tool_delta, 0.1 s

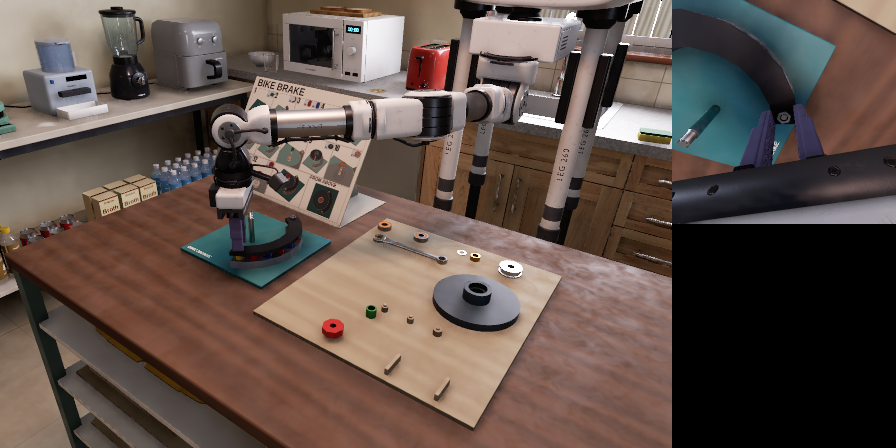R -174 469 818, 0 100 0, 0 0 -100, 22. Base. Camera 536, 1 46 89, 100 -2 0

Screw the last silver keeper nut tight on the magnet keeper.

R500500500500500440500 B500500500
